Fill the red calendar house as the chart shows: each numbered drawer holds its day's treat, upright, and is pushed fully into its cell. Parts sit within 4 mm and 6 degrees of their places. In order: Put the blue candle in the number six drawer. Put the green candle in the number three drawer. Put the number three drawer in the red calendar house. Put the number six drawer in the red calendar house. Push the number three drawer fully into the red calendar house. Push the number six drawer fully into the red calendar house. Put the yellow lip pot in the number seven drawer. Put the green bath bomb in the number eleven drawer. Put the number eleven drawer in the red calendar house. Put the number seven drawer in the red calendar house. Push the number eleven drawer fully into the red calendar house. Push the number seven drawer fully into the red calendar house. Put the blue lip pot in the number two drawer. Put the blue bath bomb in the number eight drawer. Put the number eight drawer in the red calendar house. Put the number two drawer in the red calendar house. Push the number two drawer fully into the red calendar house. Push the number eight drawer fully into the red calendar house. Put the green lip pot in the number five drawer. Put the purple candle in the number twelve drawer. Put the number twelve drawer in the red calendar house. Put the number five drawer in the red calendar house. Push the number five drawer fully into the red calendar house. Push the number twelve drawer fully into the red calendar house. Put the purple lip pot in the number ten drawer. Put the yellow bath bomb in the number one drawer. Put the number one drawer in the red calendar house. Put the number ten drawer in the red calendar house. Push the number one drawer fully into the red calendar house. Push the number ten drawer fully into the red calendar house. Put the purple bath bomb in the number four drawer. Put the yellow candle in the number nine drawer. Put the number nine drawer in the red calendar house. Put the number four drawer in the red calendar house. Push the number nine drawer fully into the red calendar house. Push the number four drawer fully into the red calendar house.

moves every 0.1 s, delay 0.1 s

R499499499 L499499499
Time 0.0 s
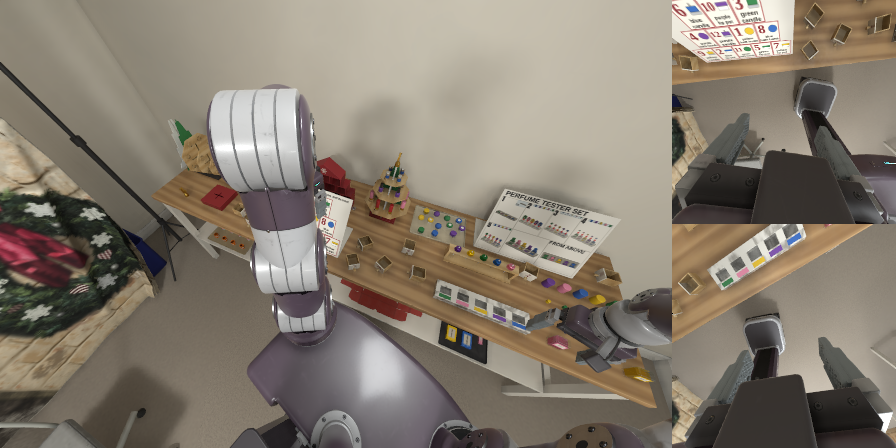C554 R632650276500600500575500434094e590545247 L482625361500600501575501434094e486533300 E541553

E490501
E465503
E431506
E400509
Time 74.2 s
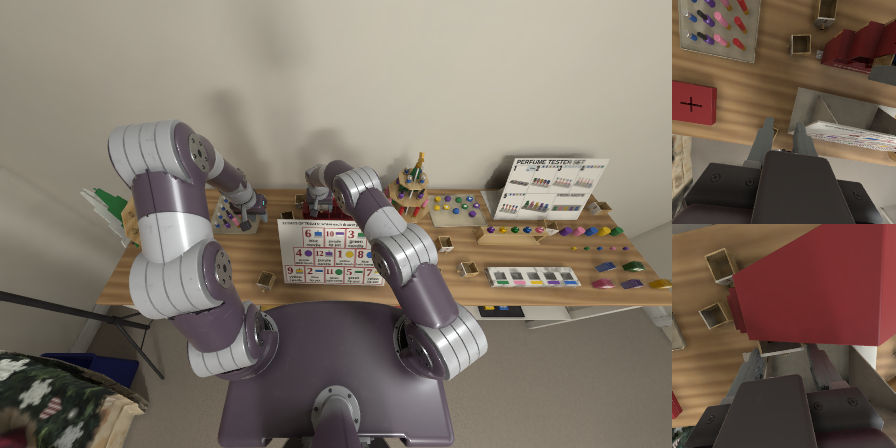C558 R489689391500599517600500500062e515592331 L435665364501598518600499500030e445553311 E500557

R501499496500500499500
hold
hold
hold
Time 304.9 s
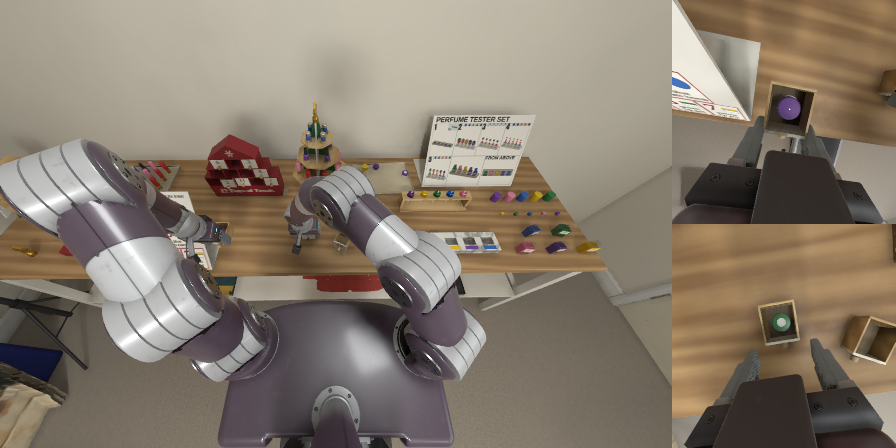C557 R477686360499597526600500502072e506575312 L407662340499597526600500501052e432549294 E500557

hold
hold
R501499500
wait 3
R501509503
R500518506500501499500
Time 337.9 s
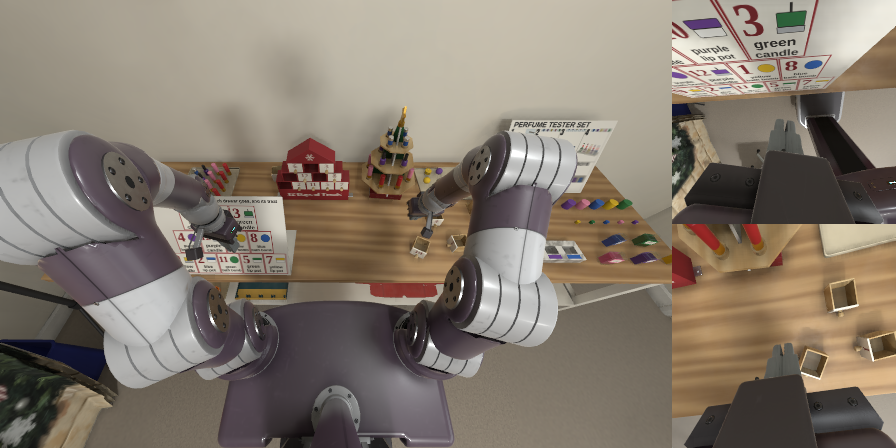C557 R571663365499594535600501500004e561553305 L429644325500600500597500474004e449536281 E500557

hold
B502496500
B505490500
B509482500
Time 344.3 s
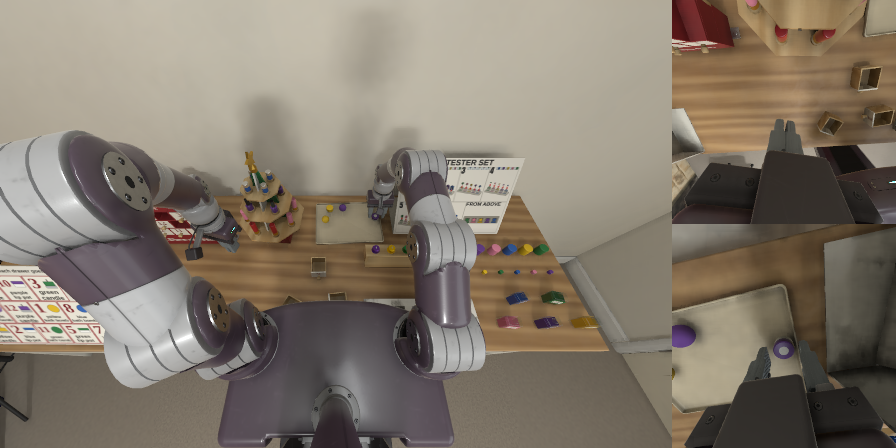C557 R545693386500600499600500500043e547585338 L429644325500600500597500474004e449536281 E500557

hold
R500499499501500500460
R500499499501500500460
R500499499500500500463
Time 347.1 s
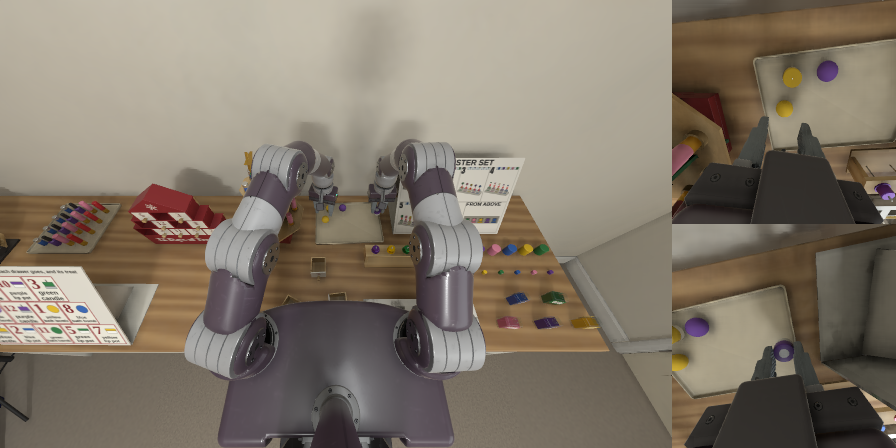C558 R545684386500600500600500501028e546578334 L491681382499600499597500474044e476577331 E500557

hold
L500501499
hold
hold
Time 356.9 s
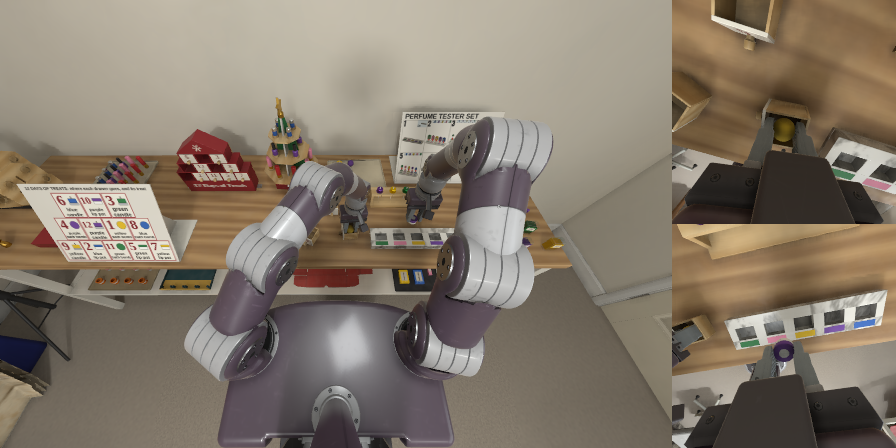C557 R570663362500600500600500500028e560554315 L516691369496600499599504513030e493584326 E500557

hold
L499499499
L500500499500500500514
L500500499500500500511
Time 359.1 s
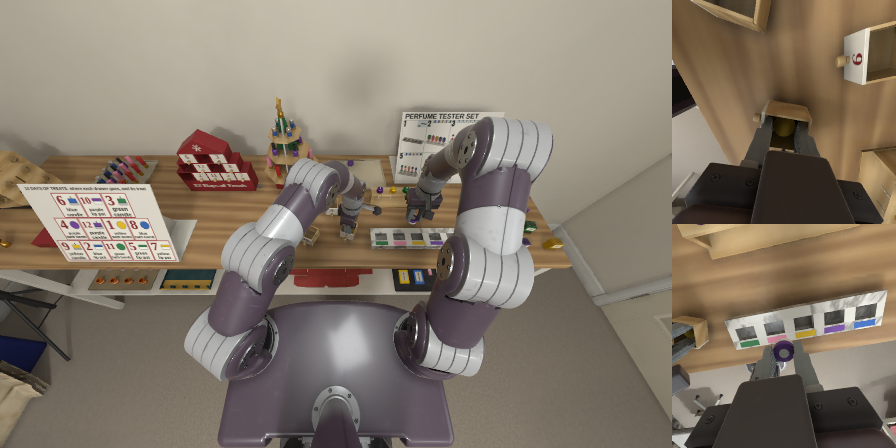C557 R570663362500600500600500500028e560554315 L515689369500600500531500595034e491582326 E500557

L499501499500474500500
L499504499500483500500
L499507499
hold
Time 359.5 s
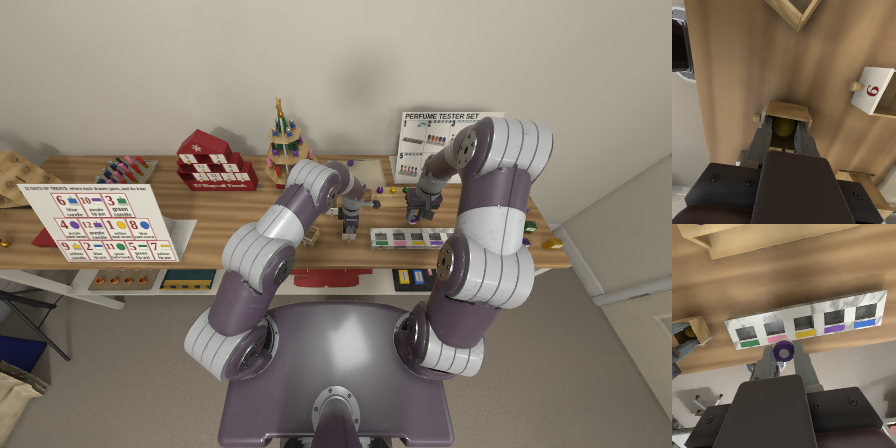C557 R570663362500600500600500500028e560554315 L515690369499600500500500600034e492583326 E500557

L499501499500500500494
hold
L499497499
L499496499
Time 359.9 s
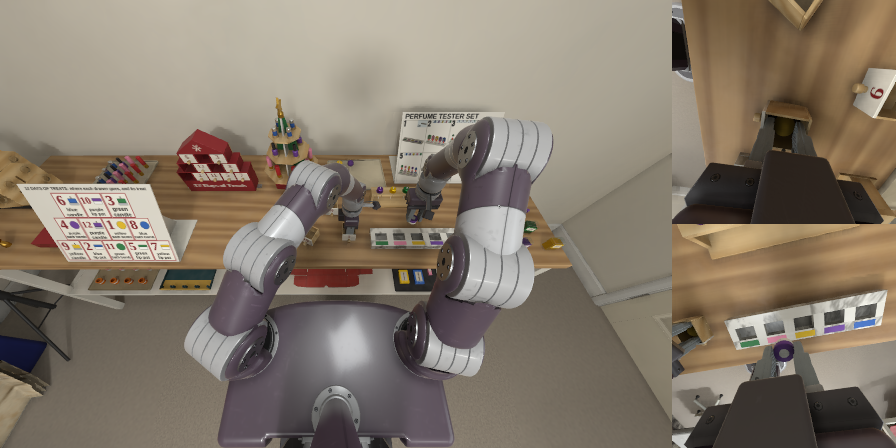C557 R570663362500600500600500500028e560554315 L515691369499600500500500600028e492584326 E500557

L499495499
L499494499
L499491499
L500484499
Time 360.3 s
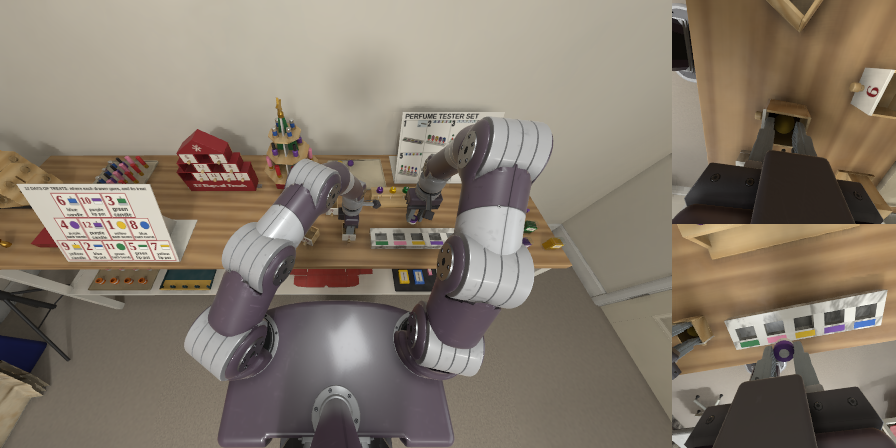C557 R570663362500600500600500500028e560554315 L515689369499600500500500600028e492583326 E500557

L500478499
L499483499
hold
hold
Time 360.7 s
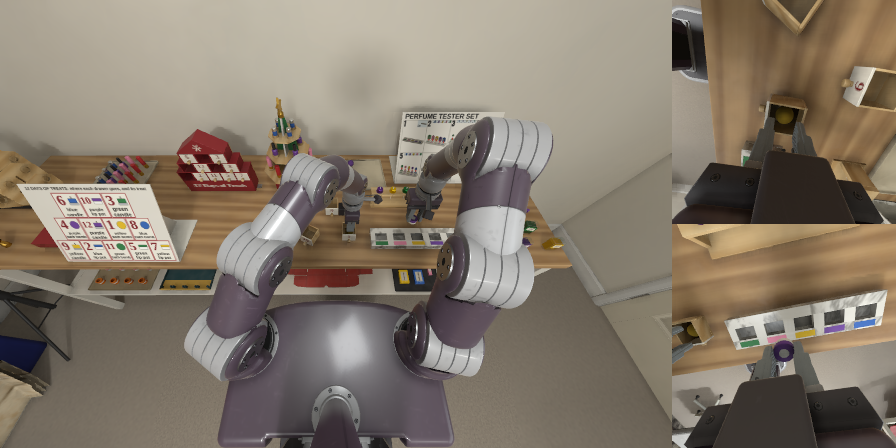C557 R570663362500600500600500500028e560554315 L515683369499600500500500600028e491578324 E500557

hold
L499492499501513501540
L498485498502525503540
L498483496502531504529
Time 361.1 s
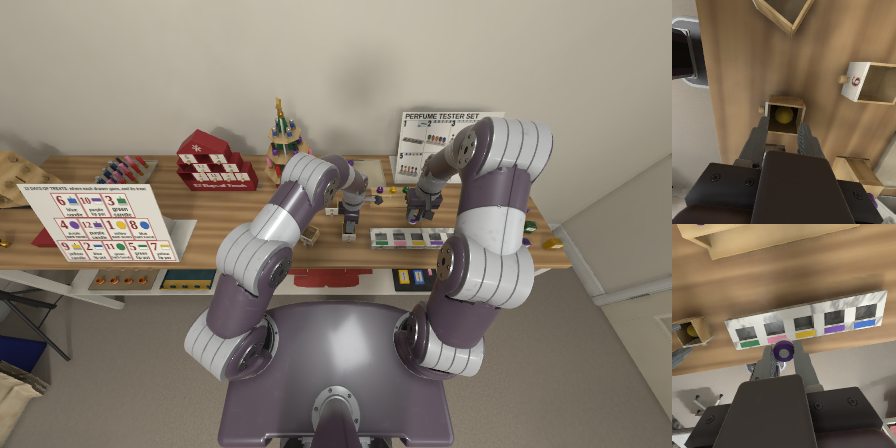C557 R570663362500600500600500500028e560554315 L515681368498600501512499599058e491577323 E500557

L498488494502531505500
L498492492503532505500
L498496490504531504500
L498498489504531503500
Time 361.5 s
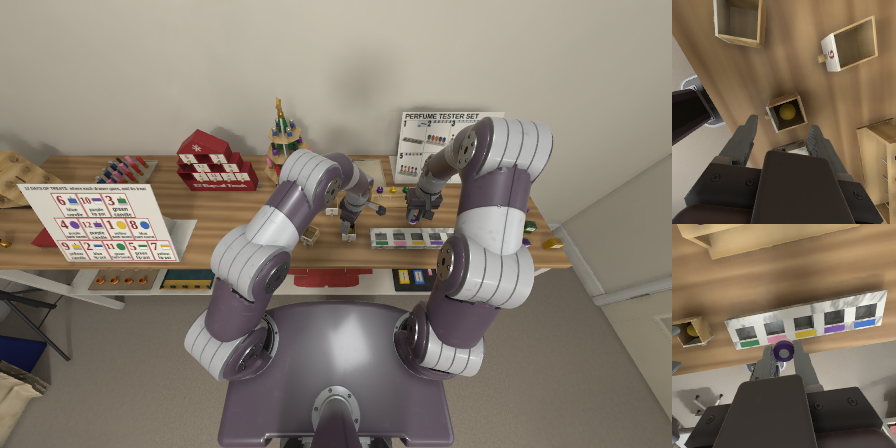C557 R570663362500600500600500500028e560554315 L515677366493599507555498583072e492572320 E500557

L499498489504531503500
L498499489504531504500
L499500489504531504500
L499504490504531503500
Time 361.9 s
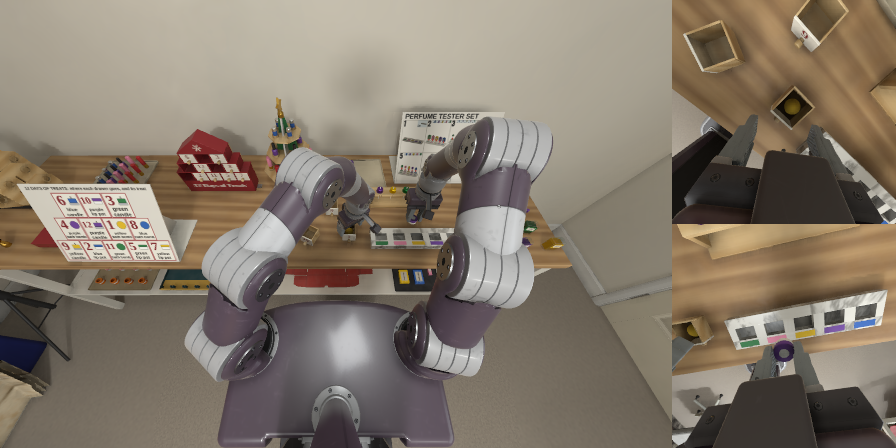C557 R570663362500600500600500500028e560554315 L515677362493598516586498550072e492568315 E500557

L500508492504530503500
L500515494504529502500
L500520497504526501500
L500514499503516500500
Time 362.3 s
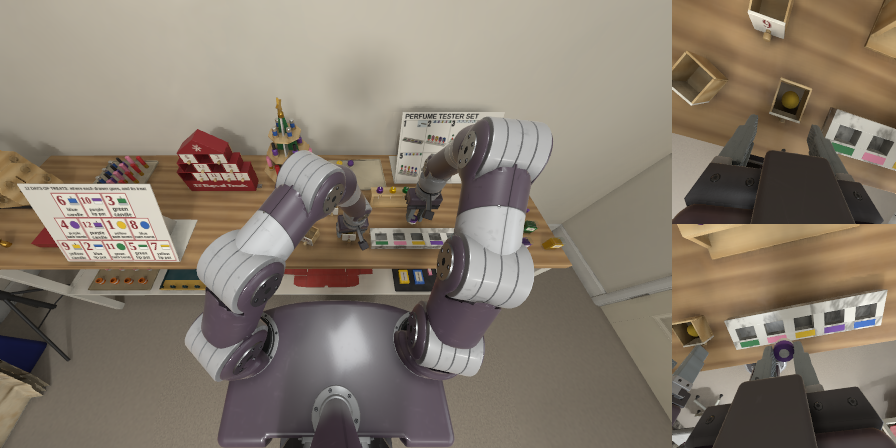C557 R570663362500600500600500500028e560554315 L515680360497597524599500514072e493568313 E500557

hold
hold
L499499499500500500500
hold
hold
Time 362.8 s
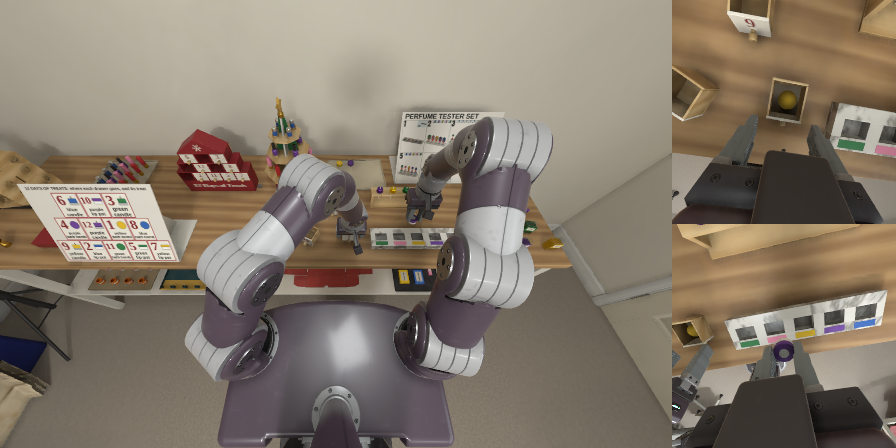C557 R570663362500600500600500500028e560554315 L515684360500596526600500500072e493570314 E500557

L498509500
L498518502
L499522504
L499519504500500500500
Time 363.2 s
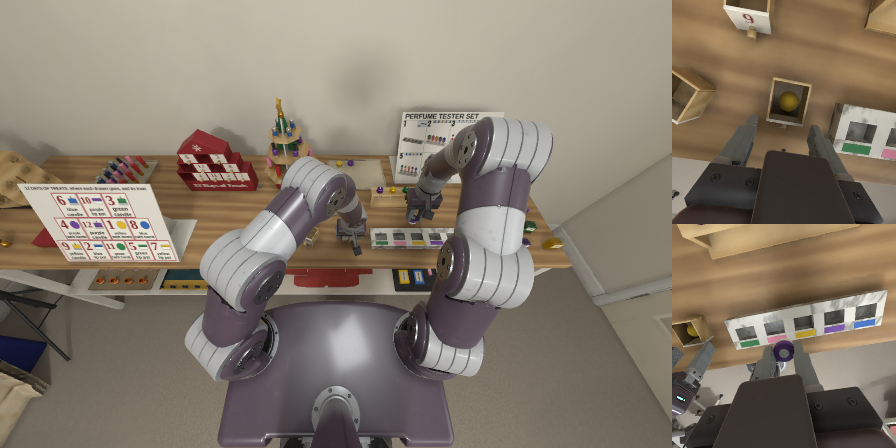C557 R570663362500600500600500500028e560554315 L515688360500597526600500500072e494573315 E500557

L499512503
hold
hold
L499499498500500500460
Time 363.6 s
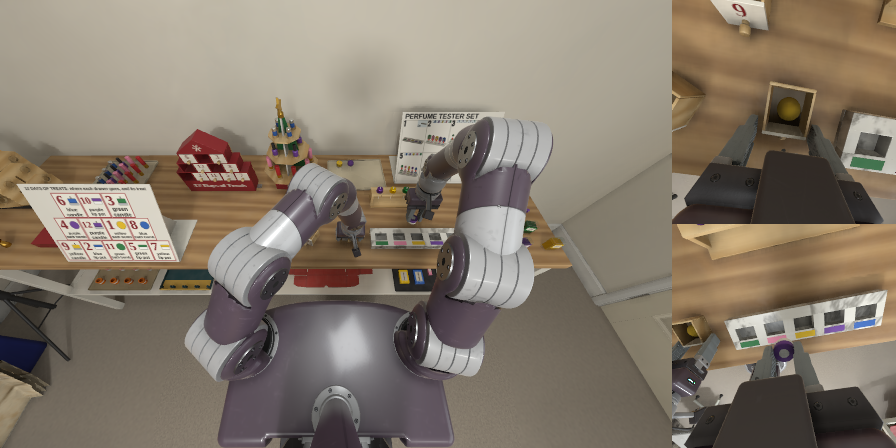C557 R570663362500600500600500500028e560554315 L515694361500597526600500500072e495578317 E500557

L499499499500500500460
L499499499500500500460
L499499499500500500490
L499499499500500500490
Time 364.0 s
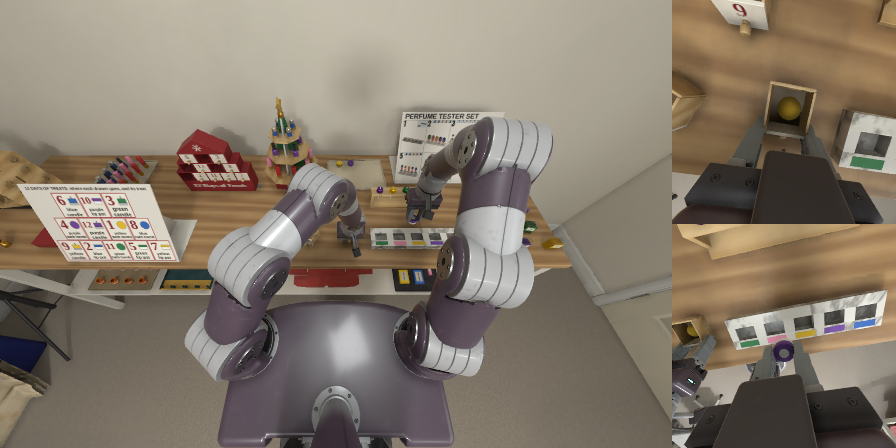C557 R570663362500600500600500500028e560554315 L515694361500597526600500500052e495578317 E500557

L499499499500500500490
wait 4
L499488499
L499477500
L500468500
L498466500
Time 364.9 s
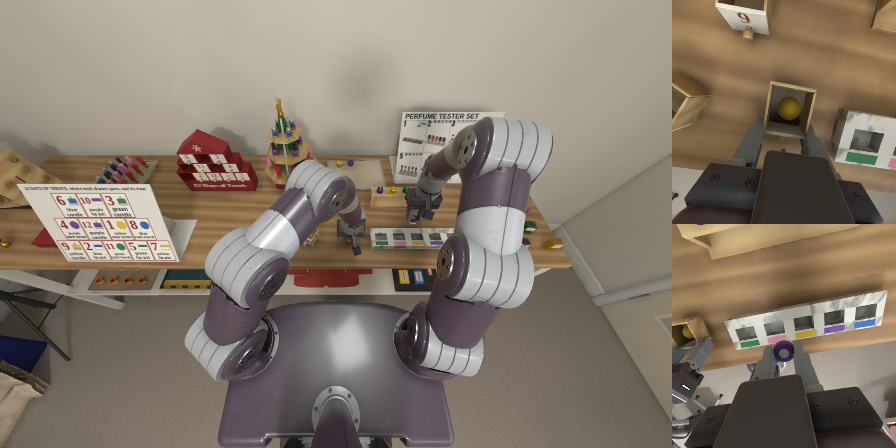C557 R570663362500600500600500500028e560554315 L515689362500597526600500500052e494574316 E500557

L492467503500500500500
L484472507
L475481511
L469490515
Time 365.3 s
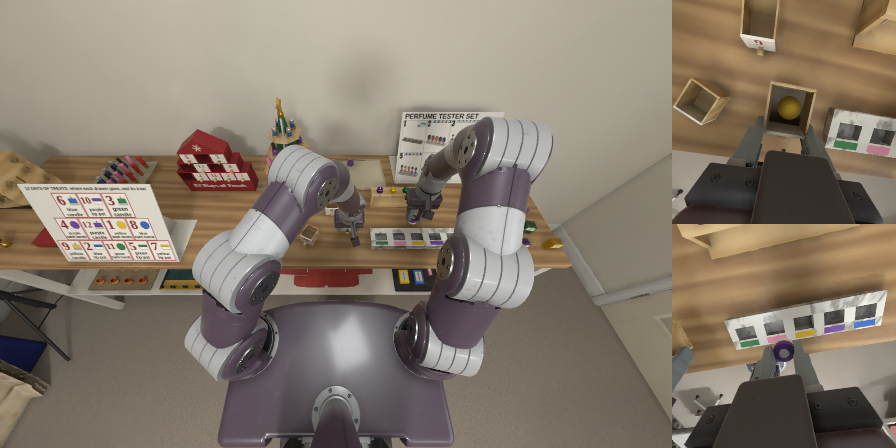C557 R570663362500600500600500500028e560554315 L512676363500597526600500500052e489565313 E500557

L467494517
R496499499500499500500 L466496516
R483501499500495500500 L466496516
R468503499500490501500 L466496516
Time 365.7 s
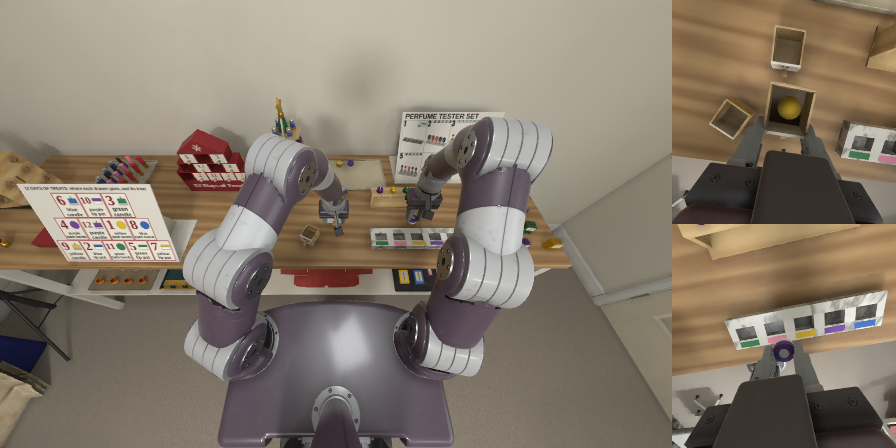C557 R570663362500600500600500500028e560554315 L499673370500597526600500500052e481562317 E500557

R455505499499487501500 L466496516
R447506499499485502500 L466496516
R444507499499483502500 L466496515
R444507500499483503500 L465497513
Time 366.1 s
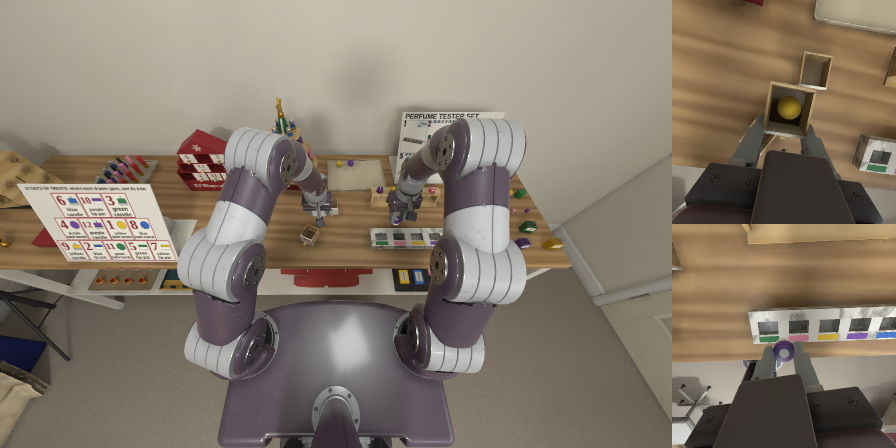C557 R553665362500600499598501517028e551555316 L485672377500597526600500500052e473562320 E500557

R444507500499483503500 L464496509
R445507499500483503500 L463496505
R444507499500483502500 L463497499
R444507499499483502500 L463498494
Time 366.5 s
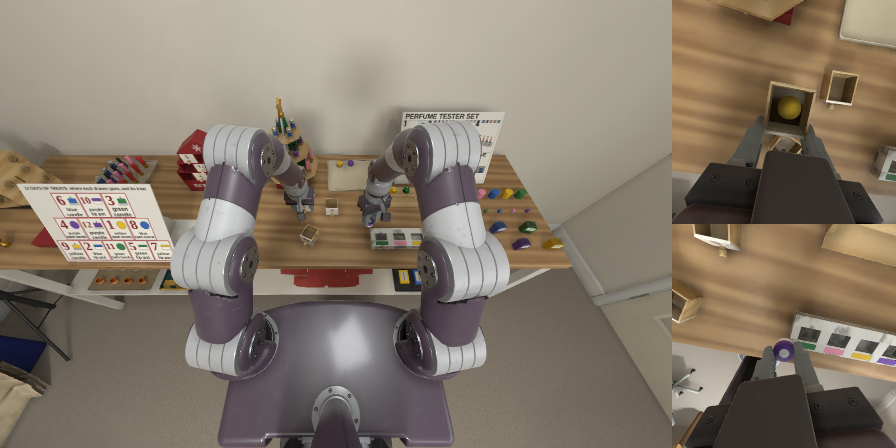C557 R530668362498600497591503541028e540558318 L470671381500597526600500499052e464561322 E500557

R444507500499483503500 L464498488500500500500
R444507500500483503500 L466498485
R444507500500483503500 L468499482500499500500
R445507499499483502500 L469499479
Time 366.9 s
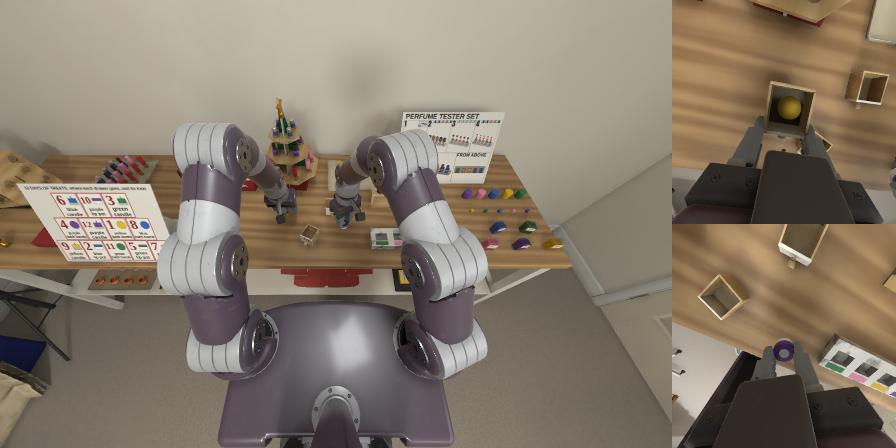C557 R507672363497600495578506562028e527563320 L455671377501597526600500499052e456559320 E500557

R446508500499483503500 L469499478500500500500
R448511500499482503500 L469499478
R461517500500481503500 L471500480
R476523499500482502500 L475500482
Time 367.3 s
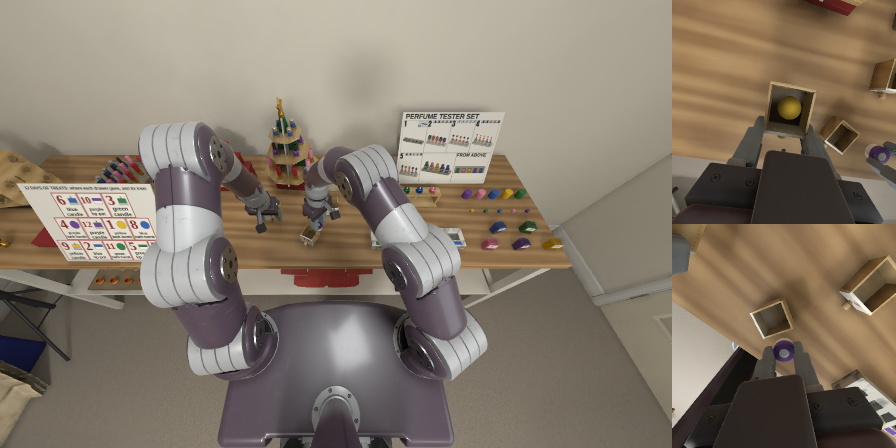C557 R487675363496600493563508577028e514573322 L443671370501596526600499500052e448556316 E500557

R489517499500489502500 L485499488
hold
L501499498
hold
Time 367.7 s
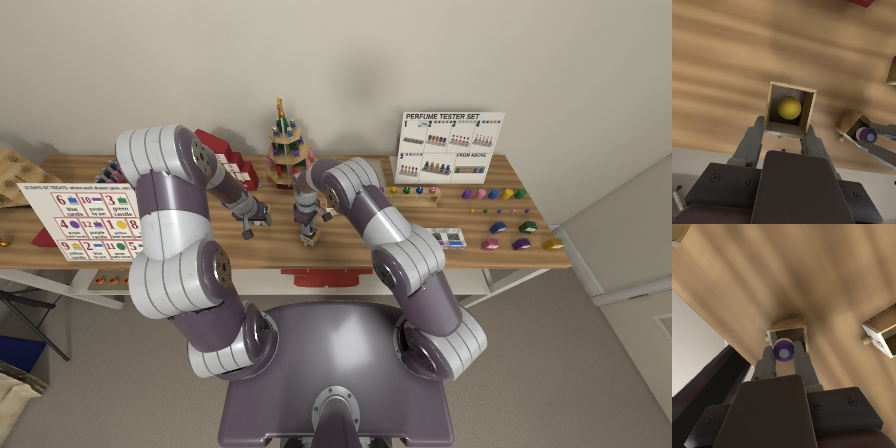C557 R478682363495599491546510588028e510580323 L435671364501597526600499500052e444556313 E500557

hold
hold
hold
hold
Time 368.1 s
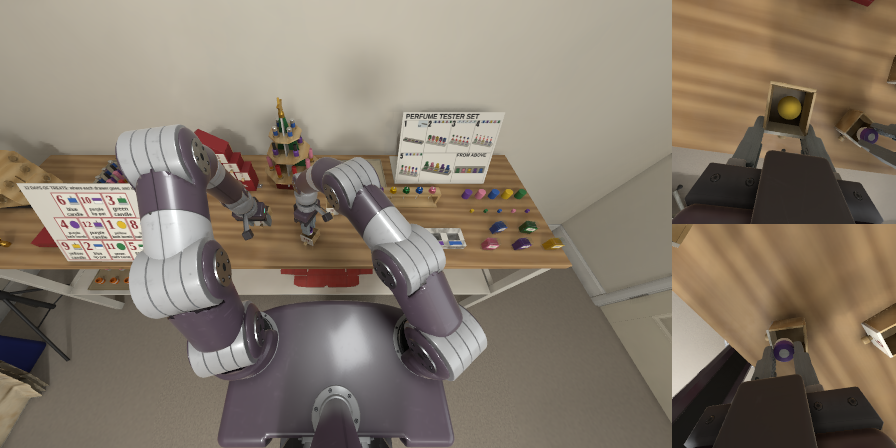C557 R478682363495599491546510588028e510580323 L435671364500597526600500500052e444556313 E500557

R502499500 L503498499
hold
hold
hold
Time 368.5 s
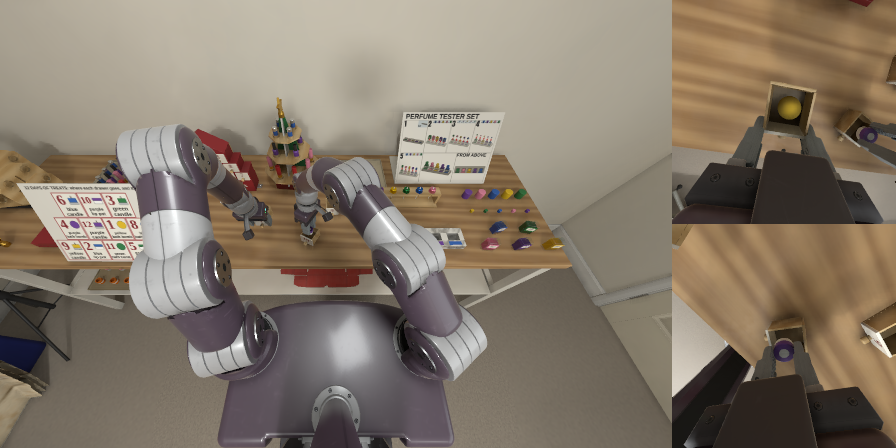C557 R478682363495599491546510588028e510580323 L435671364500597526600500500052e444556313 E500557

R502503500
R502507501500501500500
R502509501500502500500
R501508501500502500500
R501509500
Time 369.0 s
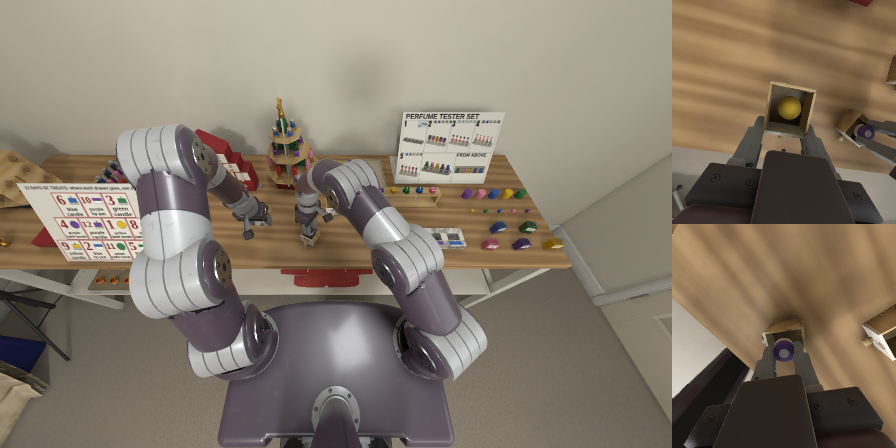C557 R479685364495599491547510588028e510582324 L435671364500597526600500500052e444556313 E500557

R501508500
R501505499
R501501499
R502499500
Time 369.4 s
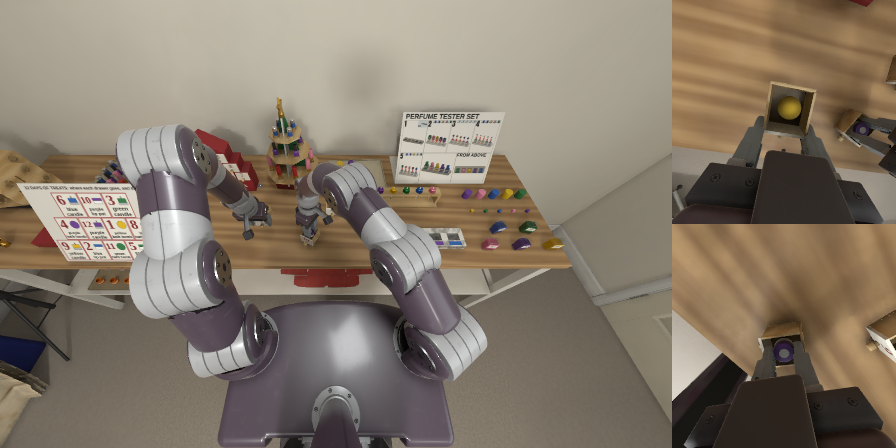C557 R479689364495599491548510587028e510585325 L435671364500597526600500500052e444556313 E500557

R503499502
hold
hold
R501501500501500500500
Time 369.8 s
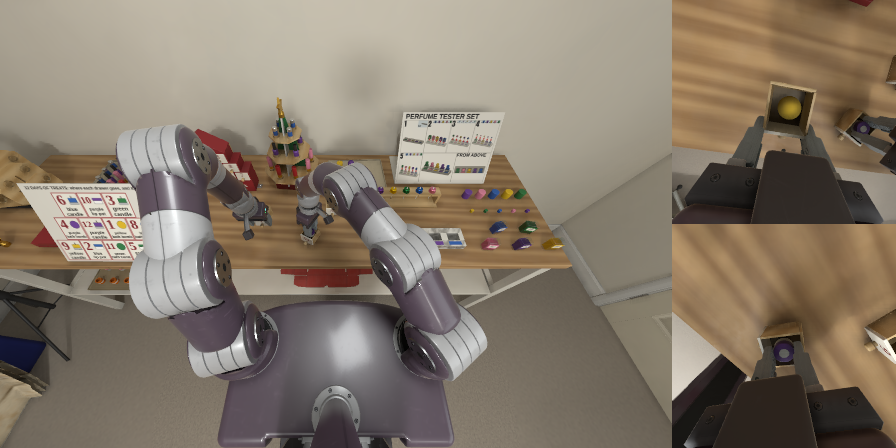C557 R479689365495599491548510587028e510585326 L435671364500597526600500500052e444556313 E500557

R501503499502500499500
R501504499502500499500
R501503499502500499500
hold
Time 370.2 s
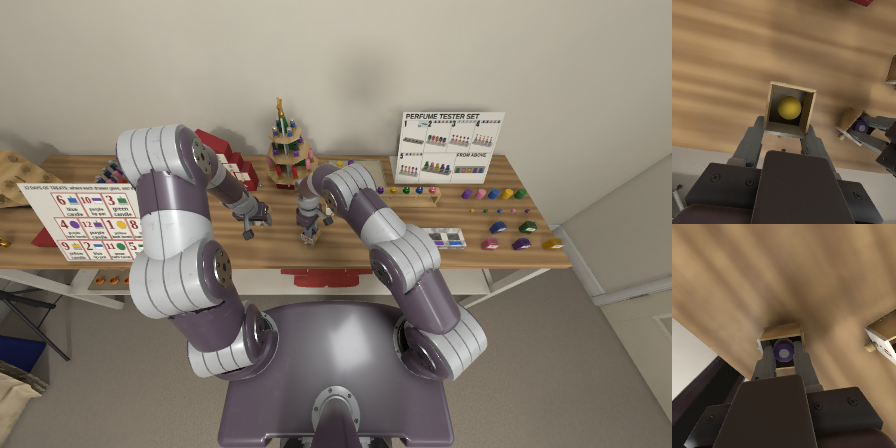C557 R479690365496600493548508587028e510585325 L435671364500597526600500500052e444556313 E500557

hold
hold
R500503498504500498500
R500507498507501497500
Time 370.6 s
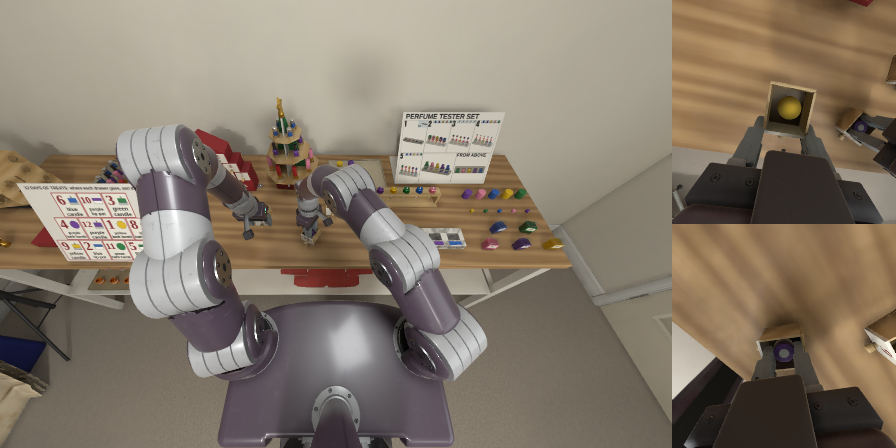C557 R479691365497600494548507587028e509586325 L435671364500597526600500500052e444556313 E500557

R500506498
R501502499502500499515
R501500499501500499512
hold
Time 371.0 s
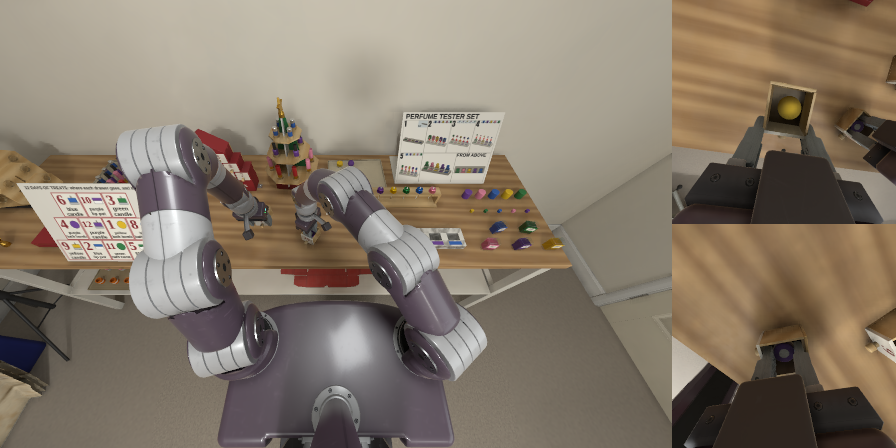C557 R479693365500600500549500587030e508586324 L435671364501597526600500500052e444556313 E500557

hold
R501499499
hold
R501498499500499500500
R501494499500494500500
R501490499500487500500
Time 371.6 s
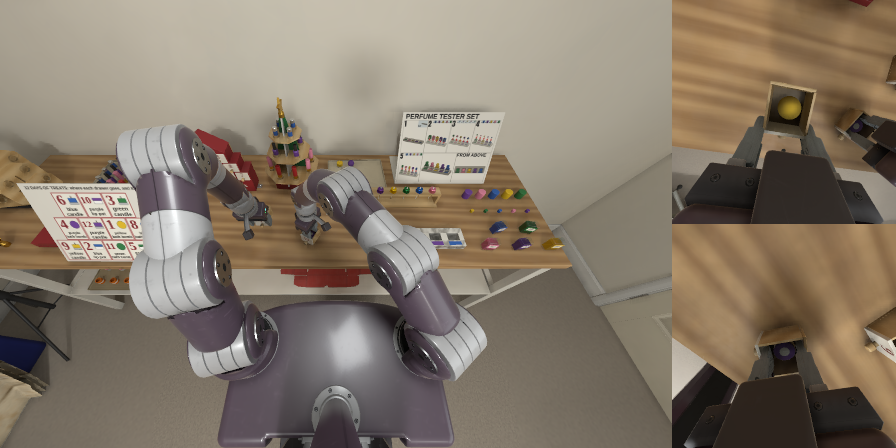C557 R479693364500600500549500587034e507586323 L435671364500597526600500500052e444556313 E500557

R501492498500480500500
R500496498500474500500
R500500498500473500500
R501501498500476500500
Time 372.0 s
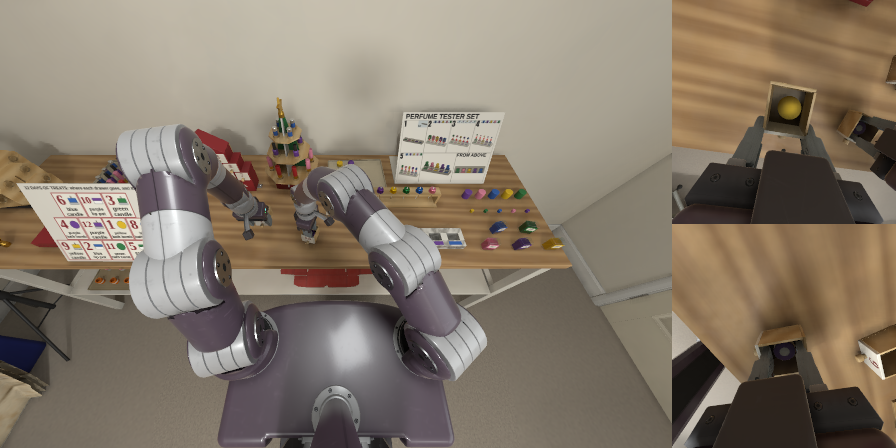C557 R479690364500600500524500597034e508584323 L435671364500597526600500500052e444556313 E500557

R501505498500485500500
R501507499
R501505499500499500500
R501500500500500500494
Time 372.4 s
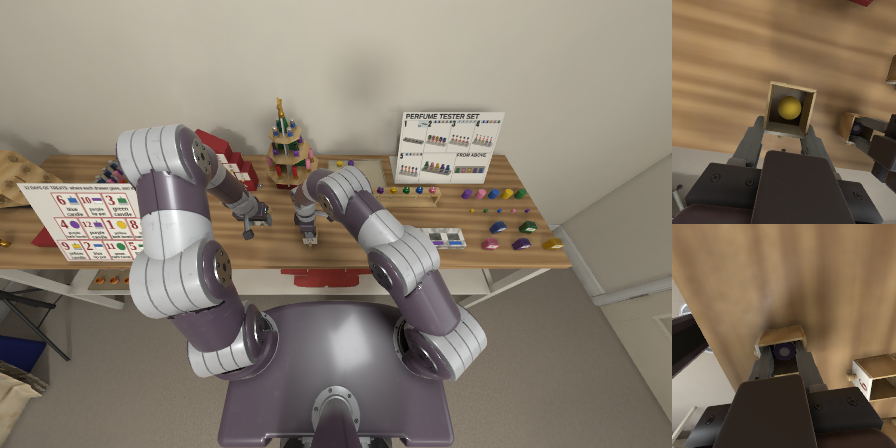C557 R479693364501600500500500600034e507585323 L435671364500597526600500500052e444556313 E500557

R501498499
R501498499
R501496499
R501495499
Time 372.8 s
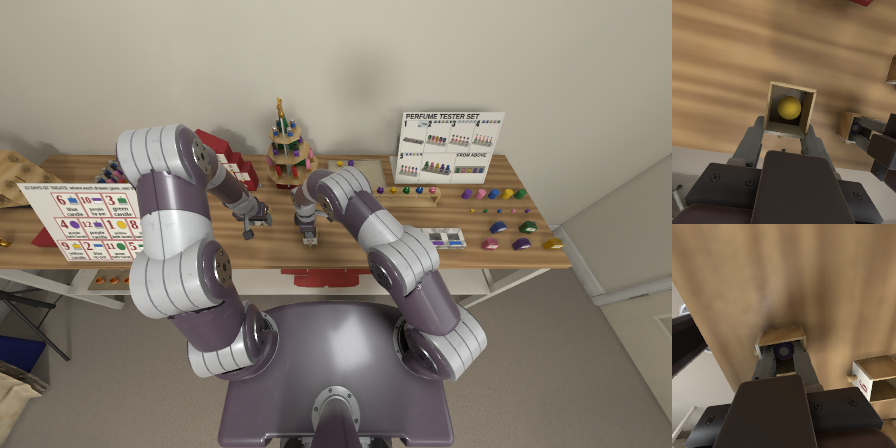C557 R479693364501600500500500600028e507585323 L435671364500597526600500500052e444556313 E500557

R501493499
R500491499
R500484499
R501479499
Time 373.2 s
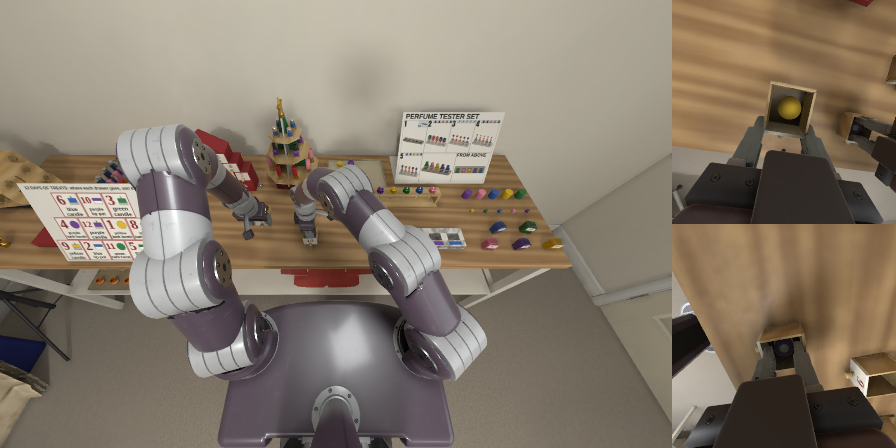C557 R479690364500600500500500600028e508583323 L435671364500597526600500500052e444556313 E500557

R502483499
hold
hold
hold
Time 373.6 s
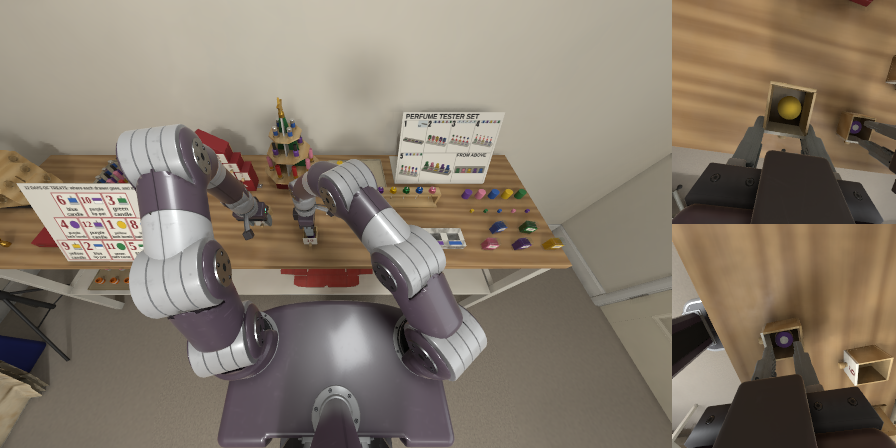C557 R479684364500600500500500600028e509579321 L435671364500597526600500500052e444556313 E500557

R500492498501513503540
R499485497502525505540
R500484495502531505530
R500488494502531505500
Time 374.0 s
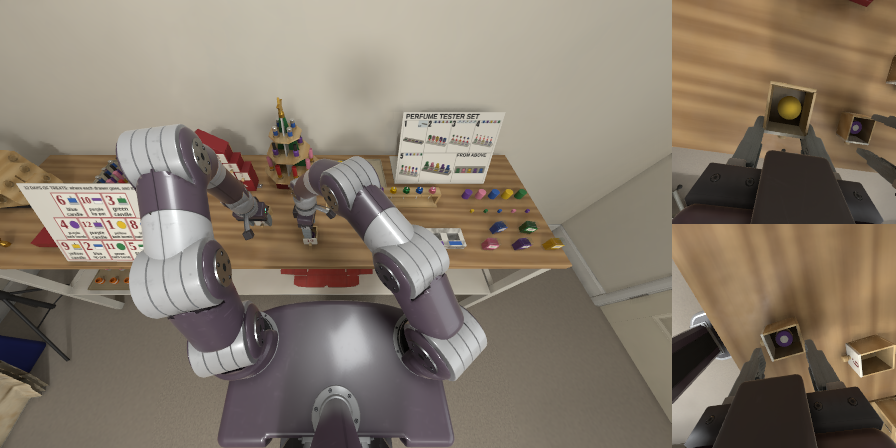C557 R479682363497600502518499598068e510576320 L435671364501597526600500500052e444556313 E500557

R500492492502531505500
R500495490503531504500
R500498488503531504500
R500499488504531504500
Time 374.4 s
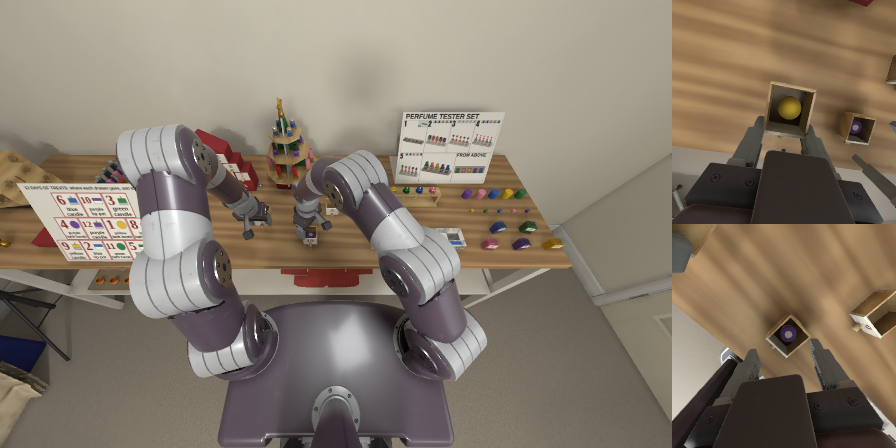C557 R478678361493599508560498580073e511570316 L435671364501597526600500500052e444556313 E500557

R500499488504532504500
R500499489504531504500
R501504490504531504500
R502509492504531503500
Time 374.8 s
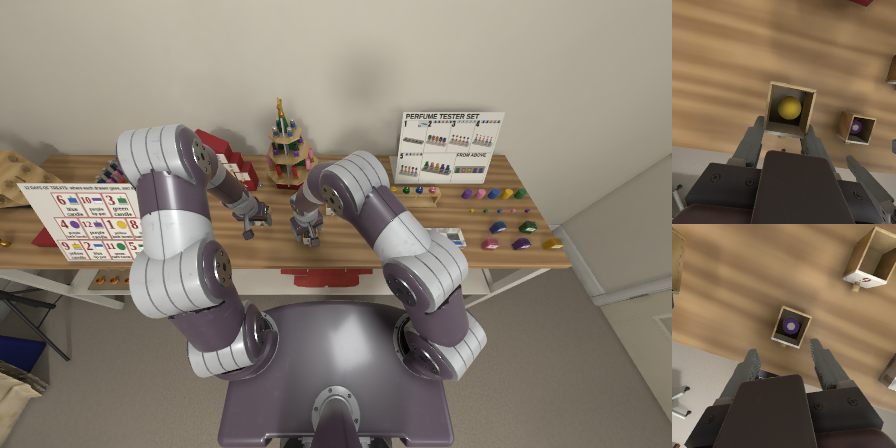C557 R478678356493598517589499546073e510567312 L435671364501597526600500500052e444556313 E500557

R502515495504530502500
R502519497504527502500
R501514499503516501500
R501504499502506501500
